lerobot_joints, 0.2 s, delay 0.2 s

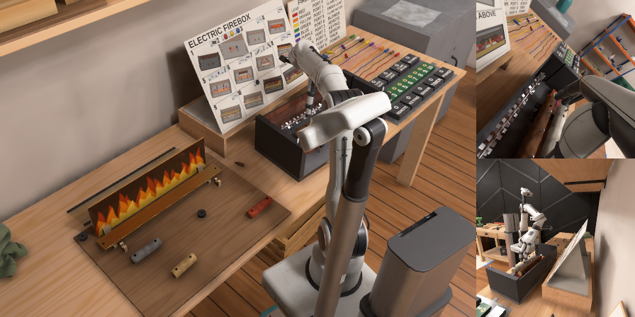R joints 26 19 87 -59 73 49, 577 -376 163, -12 -2 -99, 15 -99 0, 136, tips 21 -15 175, 34 148 177, 9 149 178, -14 57 94, -30 56 84. Torso joints 411. Base. Camera -438 666 1199, 61 -40 -68, -54 -84 0
{"j1.pos": 25.5, "j2.pos": 19.5, "j3.pos": 86.6, "j4.pos": -59.1, "j5.pos": 73.1, "j6.pos": 48.5, "grip.pos": 100, "thumb_x.pos": 20.9, "thumb_y.pos": -15.2, "thumb_z.pos": 175.1, "index_x.pos": 33.8, "index_y.pos": 148.5, "index_z.pos": 177.1, "middle_x.pos": 8.7, "middle_y.pos": 149.0, "middle_z.pos": 177.8, "ring_x.pos": -13.9, "ring_y.pos": 56.6, "ring_z.pos": 94.1, "little_x.pos": -30.0, "little_y.pos": 55.7, "little_z.pos": 84.3, "t1.pos": 410.6, "forward.pos": 0.0, "left.pos": 0.0, "turn_left.pos": 0.0}

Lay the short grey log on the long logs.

{"j1.pos": 23.8, "j2.pos": 15.1, "j3.pos": 86.1, "j4.pos": -59.0, "j5.pos": 76.9, "j6.pos": 43.5, "grip.pos": 86, "thumb_x.pos": 20.9, "thumb_y.pos": 1.9, "thumb_z.pos": 176.4, "index_x.pos": 33.8, "index_y.pos": 134.0, "index_z.pos": 178.2, "middle_x.pos": 8.7, "middle_y.pos": 136.9, "middle_z.pos": 177.8, "ring_x.pos": -14.0, "ring_y.pos": 56.8, "ring_z.pos": 94.2, "little_x.pos": -29.7, "little_y.pos": 55.6, "little_z.pos": 84.2, "t1.pos": 410.6, "forward.pos": 0.0, "left.pos": 0.0, "turn_left.pos": 0.0}
